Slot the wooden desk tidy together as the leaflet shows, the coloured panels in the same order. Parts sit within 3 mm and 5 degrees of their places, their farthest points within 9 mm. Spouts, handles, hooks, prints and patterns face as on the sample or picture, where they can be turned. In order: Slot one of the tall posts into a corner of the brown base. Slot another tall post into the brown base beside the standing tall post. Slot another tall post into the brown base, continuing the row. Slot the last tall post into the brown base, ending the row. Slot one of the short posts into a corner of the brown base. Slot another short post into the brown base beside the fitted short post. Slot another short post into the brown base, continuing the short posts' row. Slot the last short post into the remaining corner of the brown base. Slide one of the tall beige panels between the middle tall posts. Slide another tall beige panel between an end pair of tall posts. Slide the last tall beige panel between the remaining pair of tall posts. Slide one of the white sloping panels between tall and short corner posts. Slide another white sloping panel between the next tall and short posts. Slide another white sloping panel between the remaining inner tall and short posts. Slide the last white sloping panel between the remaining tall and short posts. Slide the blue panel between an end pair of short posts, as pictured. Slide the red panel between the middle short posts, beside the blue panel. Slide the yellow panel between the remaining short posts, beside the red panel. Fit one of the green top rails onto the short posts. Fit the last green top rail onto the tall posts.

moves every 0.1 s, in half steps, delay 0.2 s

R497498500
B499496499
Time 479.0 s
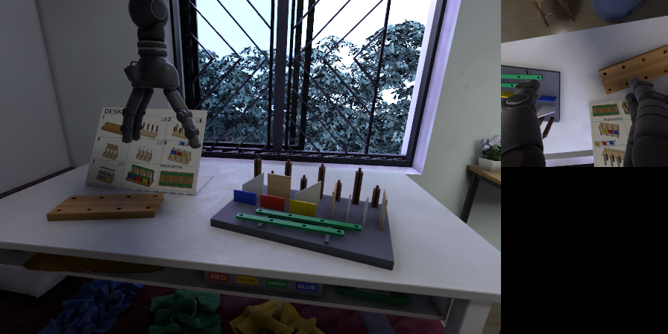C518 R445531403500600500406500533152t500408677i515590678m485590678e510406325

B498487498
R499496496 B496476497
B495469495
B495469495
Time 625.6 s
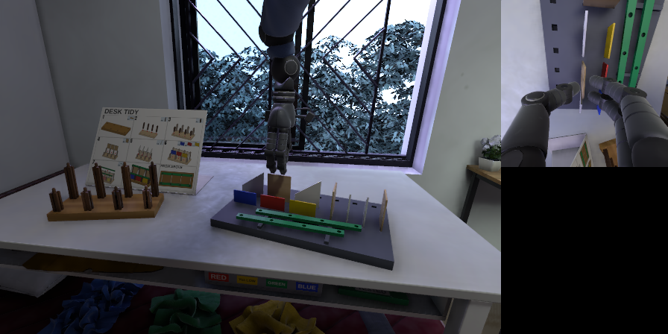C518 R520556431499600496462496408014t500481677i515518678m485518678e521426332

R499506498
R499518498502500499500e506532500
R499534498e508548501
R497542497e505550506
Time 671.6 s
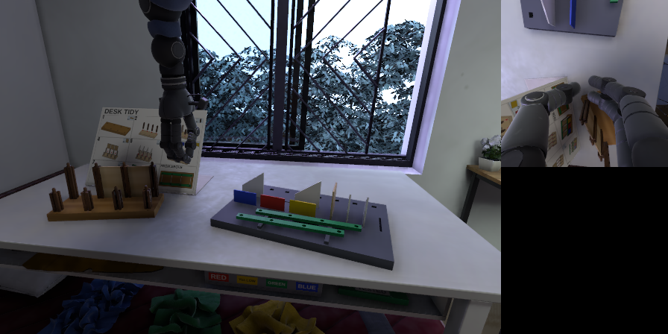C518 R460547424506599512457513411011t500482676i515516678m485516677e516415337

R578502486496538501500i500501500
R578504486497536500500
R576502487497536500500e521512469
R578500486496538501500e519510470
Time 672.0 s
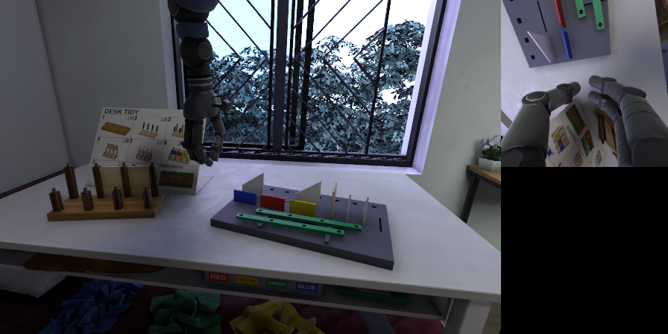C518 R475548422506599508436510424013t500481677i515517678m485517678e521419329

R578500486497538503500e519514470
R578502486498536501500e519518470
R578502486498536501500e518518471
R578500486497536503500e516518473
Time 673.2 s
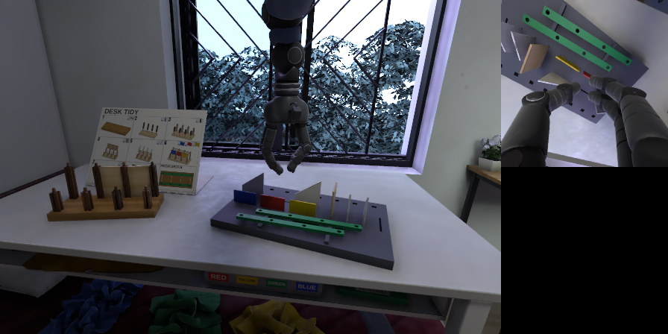C518 R525551414501600500400501494013t500481677i515517678m485518678e532428311

R575504485501536502500
R570506486501534502500
R563508485501530502500
R549508489501524502500
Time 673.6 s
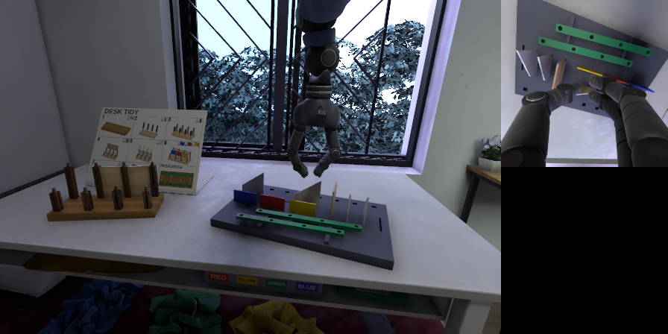C518 R542552411498600500402498520013t500481677i515517678m485518678e533431307

R537508491501520502500
R524510495500512500500
R513508497502506499500
R502502499502502499500
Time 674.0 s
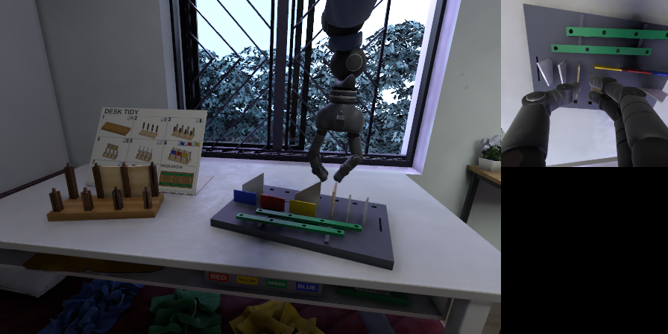C518 R552555409496600501407496537013t500481677i515517678m485518678e534434306

hold
hold
hold
hold
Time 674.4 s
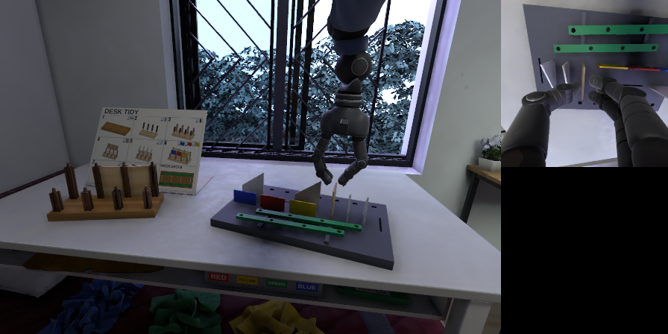C518 R554556409497600501408496538013t500481677i515517678m485518678e534434306

R499504498
R499512498
R497522497
R497526497
R497522497
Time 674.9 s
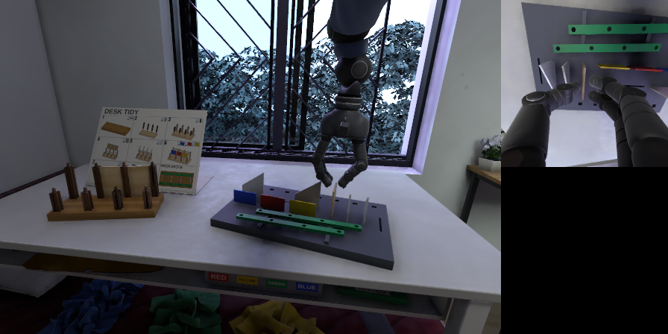C518 R554560409496600501408496538013t500481677i515517678m485518678e534436306

R497512500e496506514
hold
hold
hold
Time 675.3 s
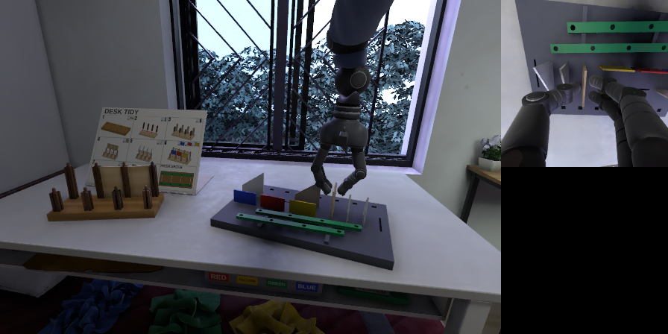C518 R554563409496600501408496538013t500481677i515517678m485518678e534437307

Rt500506500i500495500m500496500
hold
Rt500506500i500495500m500496500
Rt500506500i500495500m500496500
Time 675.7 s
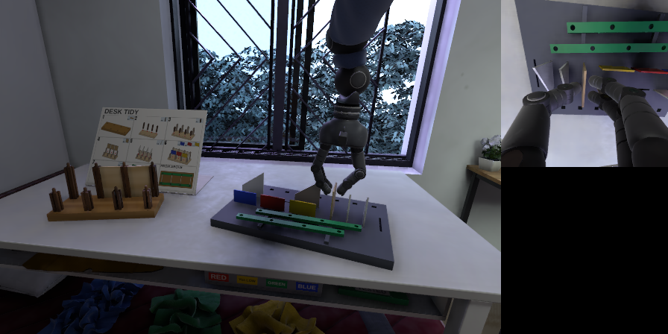C518 R554563409496600501408496538005t500486677i515513678m485515678e534437307

Rt500505500i500495500m500496500
Rt500501500i500499500m500496501
Rt500503499i500498499m500499500
Rt500506497i500496498m500498498
R499492498t500507497i500495498m500497498
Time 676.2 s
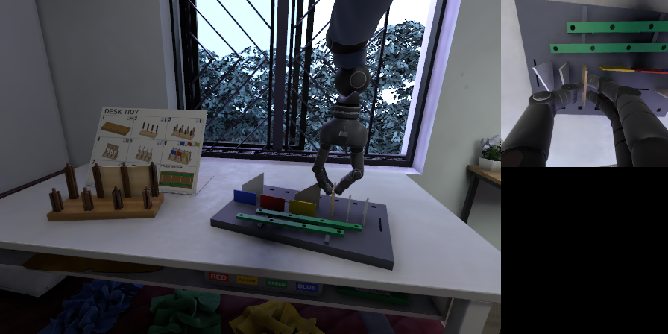C518 R554562409497600501408496538001t500488678i515512679m485512679e534437307

R499482498t500507497i500494498m500496498
R496464498
R496450498
R494432500
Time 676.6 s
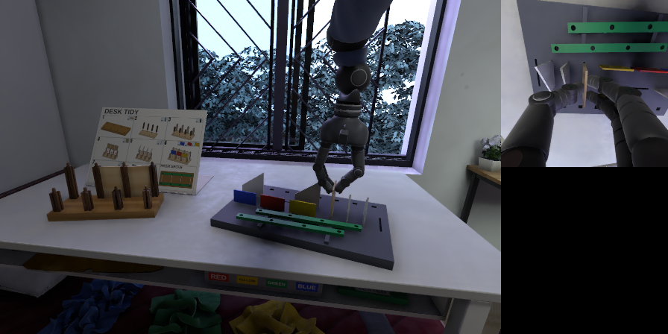C518 R554559409497600501408496538000t500489677i515512678m485512678e534435306

R492414499
R480402501499494498500e493458501
R464396505499488498500e490450501
R438404508498480501500
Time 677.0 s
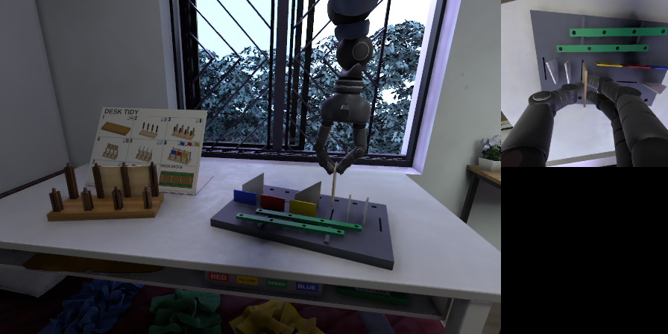C518 R551540409497600502407497536000t500489677i515511678m485512678e534428303

R417422511498474501500
R400446513498468501500
R390466514498464501500e487476525
R384482516498462501500
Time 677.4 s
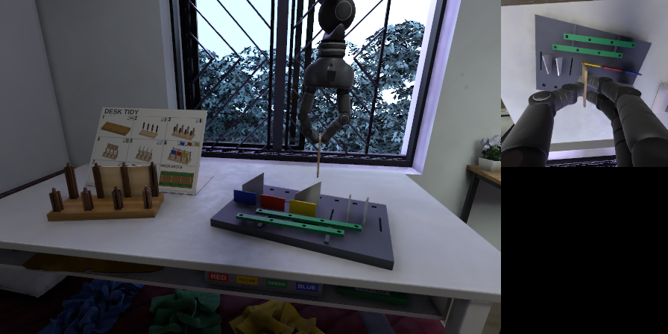C518 R537527411497600501402497520000t500489677i515511678m485512678e532420303

R381492516498462501500
R380496514500462500500
R383496515501462502500e483488539
R380494514500460503500e478484545
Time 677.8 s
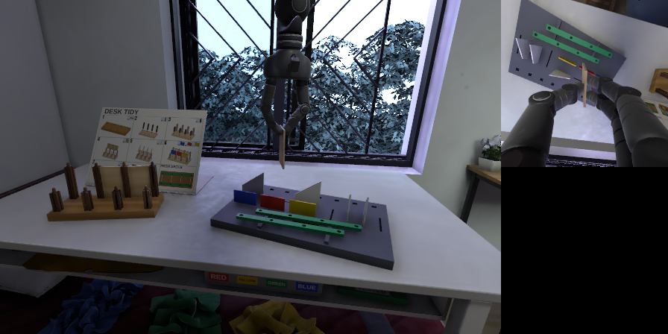C518 R510525415498600500401498489000t500489677i515511678m485512678e530416309

R381494513498462501500e477488549
R381496516498462501500e477490549
R381496516500462503500e474488552
R383496515500462503500
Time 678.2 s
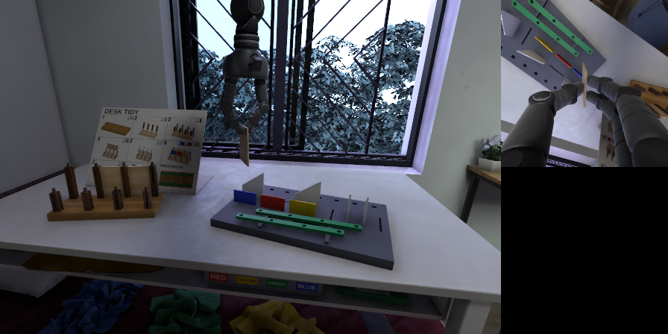C518 R488525417498600498407497464000t500489677i515511678m485512678e524412319

R381496513501462502500
R384496513500462500500e463490561
R383496515498462501500e457488566
R381496516500462503500e454488566
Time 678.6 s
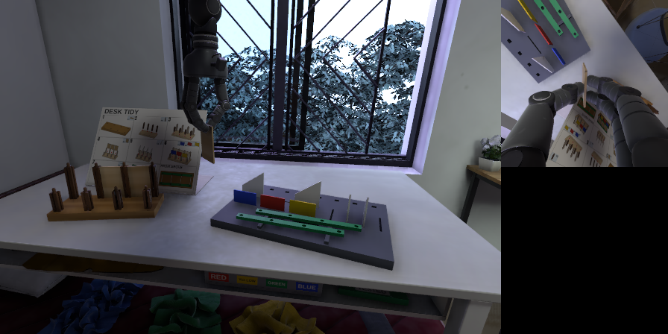C518 R461525421499600497422497437000t500489677i515511678m485512678e517409331

R380496514501462502500e453490565
R384496513500462500500e449490566
R383496515500462500500e444492567
R381494516501462502500e440492565
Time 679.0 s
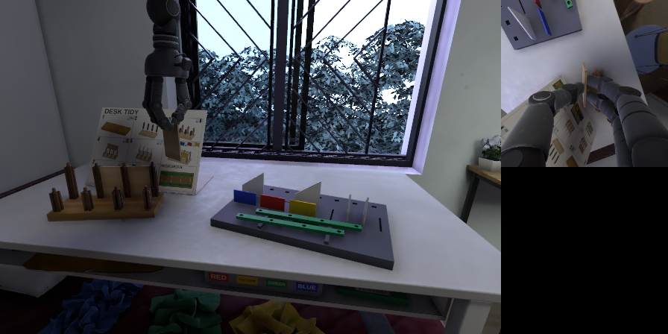C518 R437525424499600497443497418000t500489677i515511678m485512678e506405346

R381494513501462502500e437494565
R384496513500462500500e432490565
R381496513498462501500e427492566
R383496515500462503500e426496562
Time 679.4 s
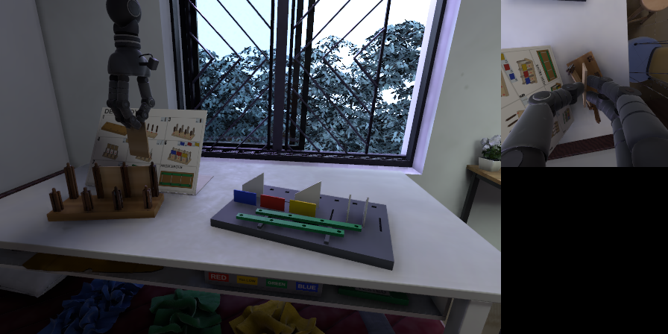C518 R412524427500600497468497405000t500489677i515511678m485512678e491402360

R384498513501462502500e424498559
R390502511501464502500e421500555
R396504511500466500500
R411508511500472500500
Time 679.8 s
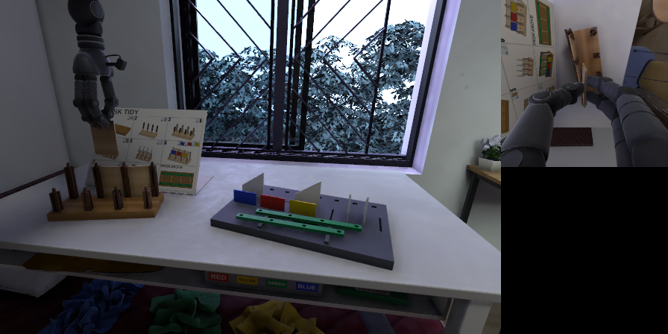C518 R391525429501600496491496400000t500489677i515511678m485512678e474400373

R429514506501478502500
R453516504501486502500
R474516501501492502500
R489510499
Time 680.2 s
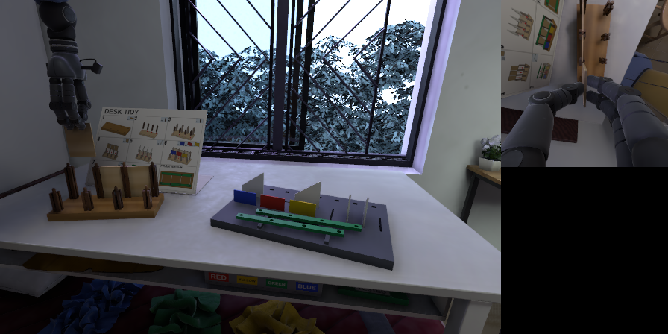C518 R376528431501600496509496400000t500489677i515511678m485512678e462402381

R496504498
hold
hold
hold
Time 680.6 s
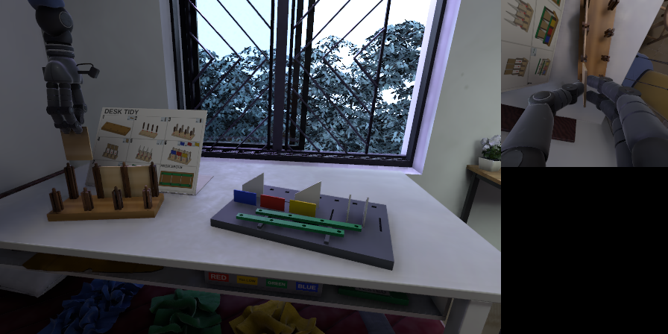C518 R375529432501600497510497401000t500489677i515511678m485512678e461403382

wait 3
R500500500499500498500
R500502500499502498500
R498504501497506497500
R498506501497506497500
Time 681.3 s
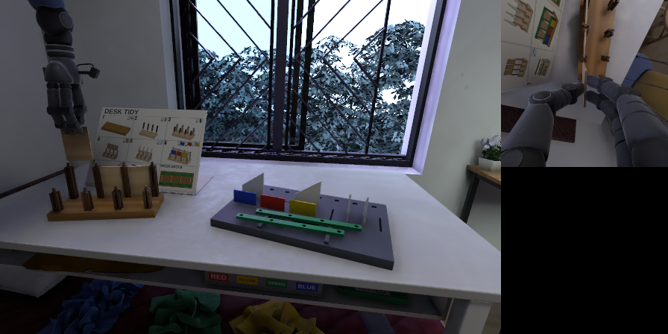C518 R376530432501600496509496400000t500489677i515511678m485512678e461403382

R498510501499504498500
R497512500
R499510498
R499508498
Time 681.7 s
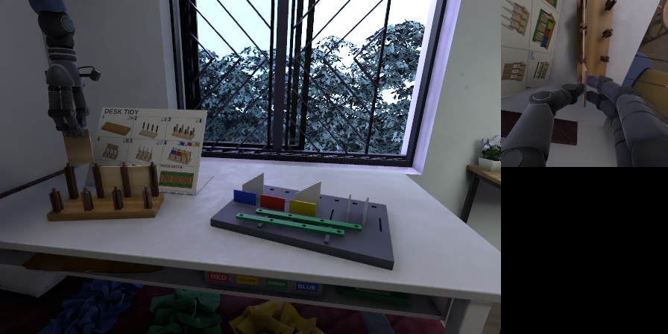C518 R376533432502600495506495400000t500489677i515511678m485512678e460405383

hold
R496500498
hold
hold
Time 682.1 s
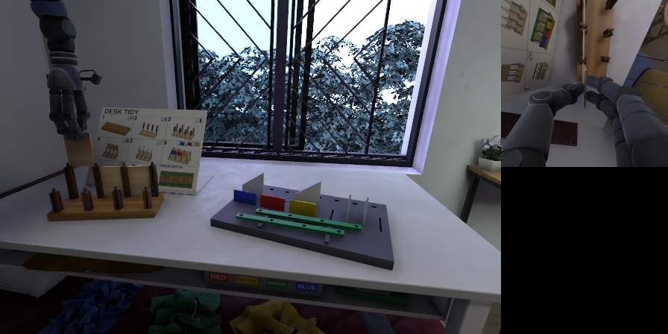C518 R376534432502600495506495400000t500489677i515511678m485512678e460406383

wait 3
R497498500499500498500
hold
R497502500
R499506498
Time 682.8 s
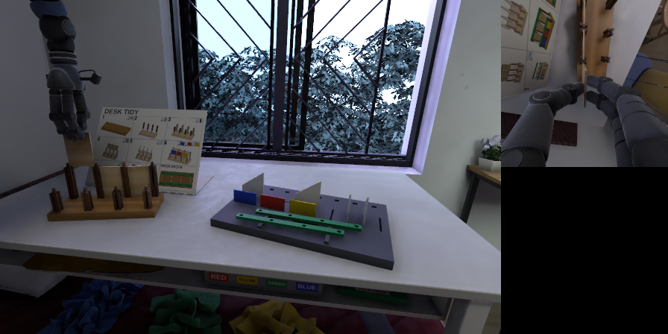C518 R376534432503600494506494400000t500489677i515511678m485512678e459406384

R497508497
R497506497
R496506498e497504503
R497506500e497504503
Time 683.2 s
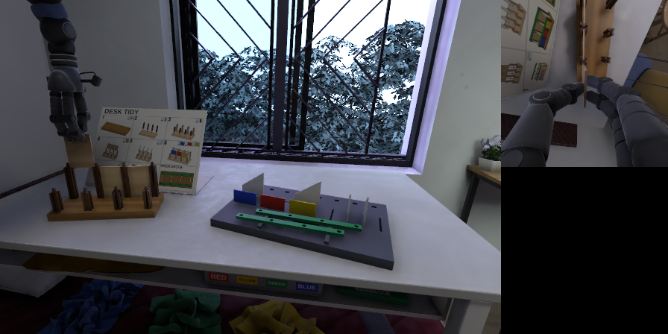C518 R376535432503600494506494400000t500489677i515511678m485512678e460407384

Re500504503
hold
hold
hold
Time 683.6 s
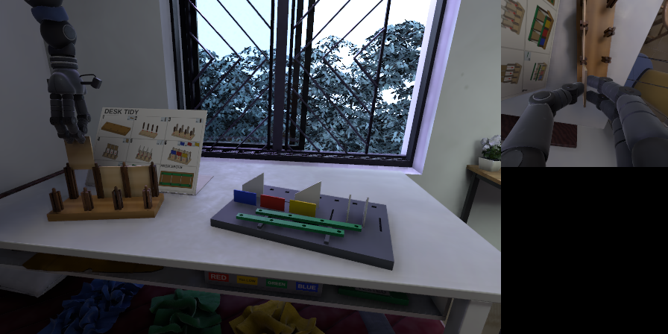C518 R376536432503600494506494400000t500489677i515511678m485512678e459407384

R497506497
R497518497
R497534497
R497546500
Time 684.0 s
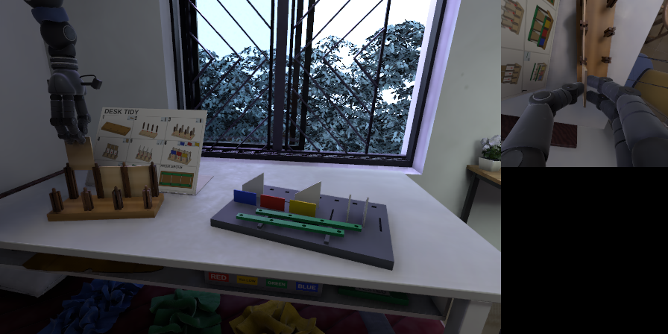C518 R376538432503600494506494400000t500489677i515511678m485512678e459408385

R497550500
R496550498
R497550497e496534511
R497546497
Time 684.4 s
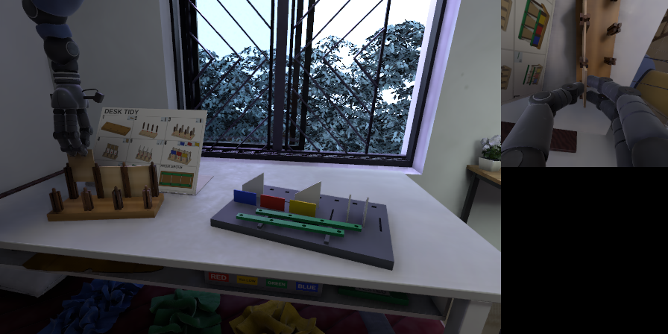C518 R376550432503600494506494400000t500489677i515511678m485512678e458416388

R497538497500498500500
R496530498
R496520498
R497514497
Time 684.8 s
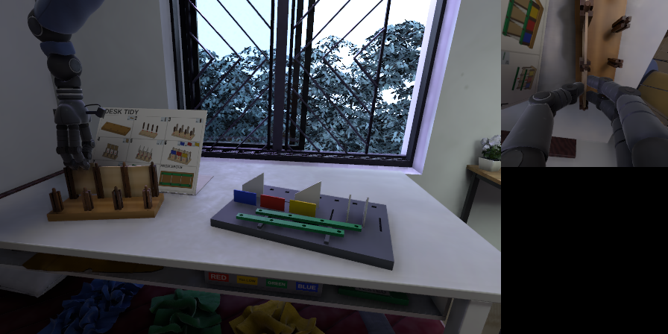C518 R376558432503600494507494400000t500489677i515511678m485512678e458421389

R499506498
hold
hold
Rt500504499i500496499
Rt500501500i500499500m500499500
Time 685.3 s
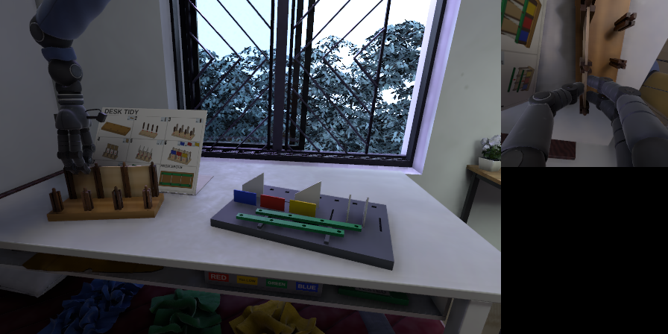C518 R376559432502600494507494400000t500489677i515511679m485512678e457422390

Rt500499500i500501500m500501500
R499498498t500498500i500502500m500502500
Rt500497500i500503500m500504500
Rt500496500i500504500m500505500
Rt500493499i500505499m500506500
Rm500502500
hold
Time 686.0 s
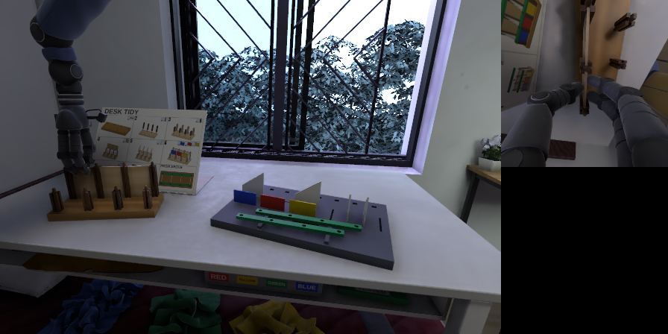C518 R376559432502600494507494400010t500484677i515516679m485518678e458422390

Ri500501500
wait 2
R496496498
R497486500
R502474499
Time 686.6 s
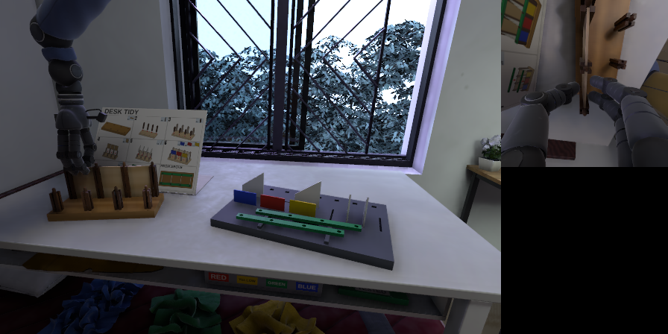C518 R376559432502600494507494400015t500480676i515518678m485518678e458422390

R510452499500502500500
R524436500
R555432502501506502500e545454463
R583444504500510500500
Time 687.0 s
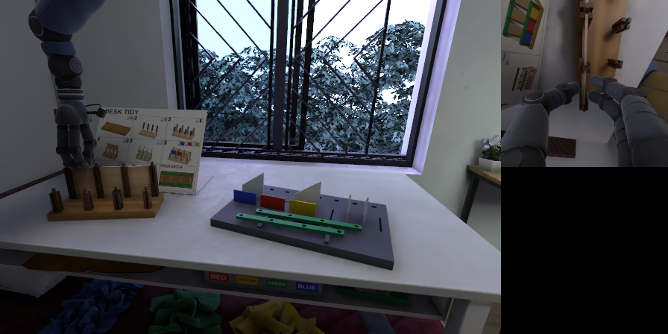C518 R378551432502600494506494400015t500480676i515518678m485518678e461417387

R602464504500512500500
R610484505500512500500
R614498506502512499500
R613504508502512499500e566504454
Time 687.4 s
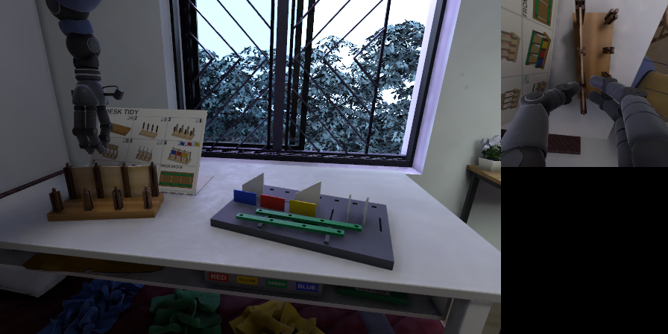C518 R396543433501600495499495400015t500480676i515518678m485518678e476411376

R610508505500512500500e561506455
R610506505500512500500e558508454
R612508504502512499500
R615506504502512499500
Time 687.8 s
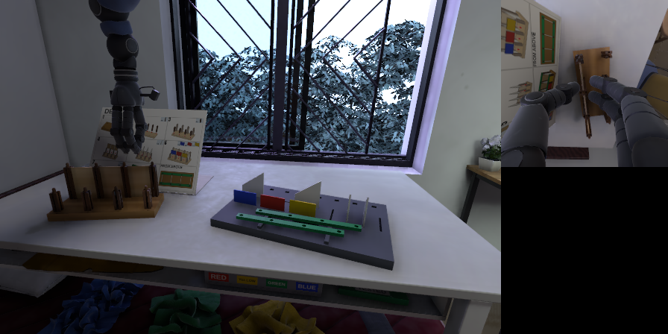C518 R423544435500600495489495401015t500480676i515518678m485518678e490412366

R612506504500512497500
R613506505500512497500e541510462
R613508505502512499500e540508460
R612506506502512499500
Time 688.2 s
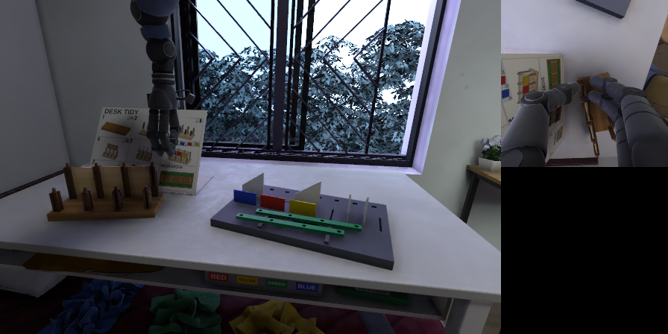C518 R448546436500600495480495402015t500480676i515518678m485518678e500414356

R613506505502512499500
R612508504502512499500
R615510504502512499500
R612512503502512499500e535546473
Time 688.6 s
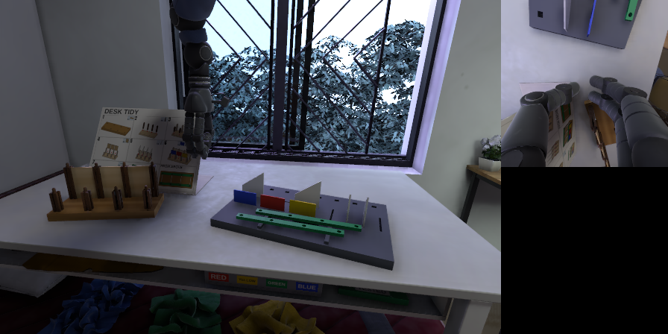C518 R469548438499600496473496404015t500480676i515518678m485518678e508416348

R602518504502512499500
R589526502502510499500
R566532503500506497500
R542532503500504497500
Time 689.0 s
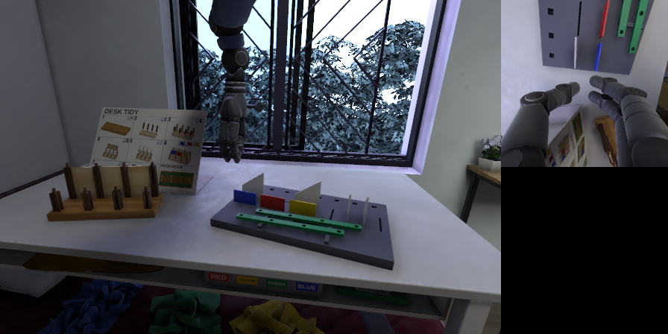C518 R494553439498600496464496407015t500480676i515518678m485518678e515424342

R520528501
R507518499
hold
R497500497
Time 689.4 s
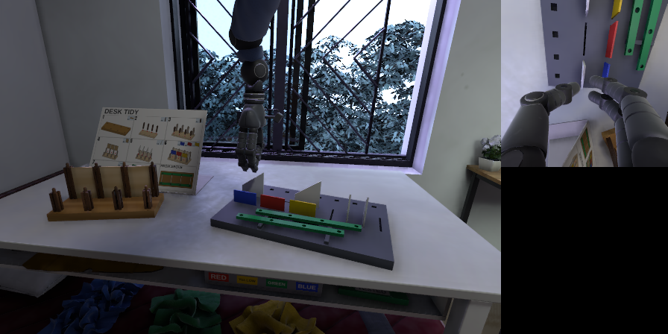C518 R500559440499600496463496407015t500480676i515518678m485518678e515428343

hold
hold
R496506498502502499500
R496518498502504499500
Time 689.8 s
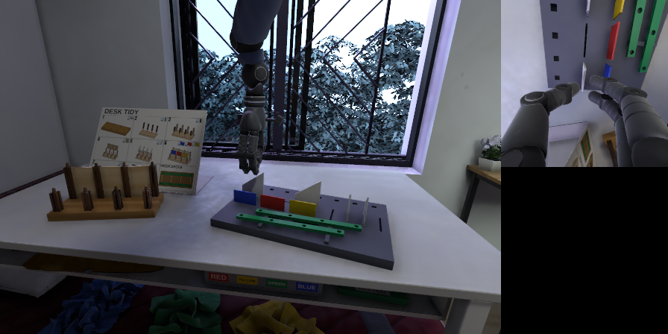C518 R501559439499600497463497407015t500480676i515518678m485518678e515428343

R497536497
R499546498e502548509
R497550500e505560506
R499546498
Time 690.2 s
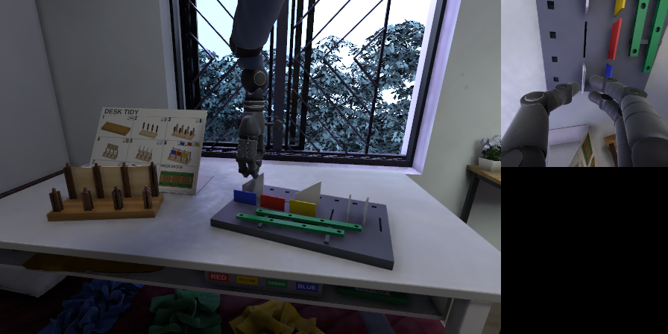C518 R500567439500600497461497408015t500480676i515518678m485518678e516433344

R499532498
R496518498
hold
hold
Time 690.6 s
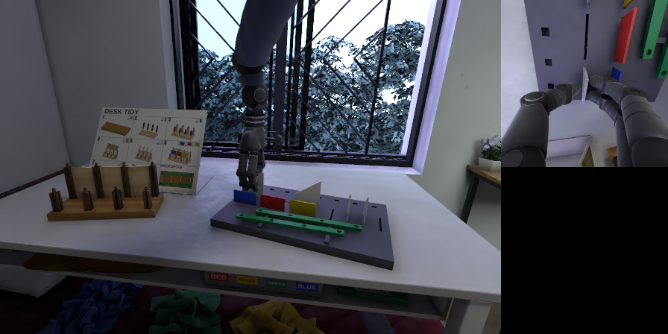C518 R501574439500600497461497408015t500480676i515518678m485518678e516440344

R499496498t500504500i500496500m500496500
Ri500495500m500495500
Rt500504500m500495500
R497496500t500504500i500495500m500495500
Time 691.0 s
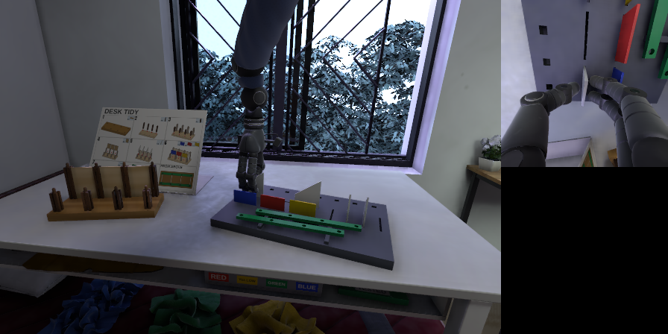C518 R501575439500600497461497408010t500483676i515516678m485516678e516440344

Rt500504500i500495500m500495500
Rt500504500i500495500m500495500
Rt500502500i500495500m500495500
Rt500502499i500499499m500498499
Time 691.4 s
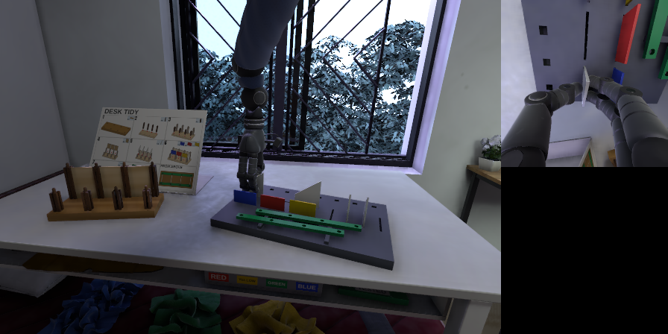C518 R500575439500600497461497408002t500486677i515511678m485511678e516440344

Rt500505498i500497498m500497498
Ri500498498
Rt500506498i500496499m500496499
R497486500i500496499m500495499
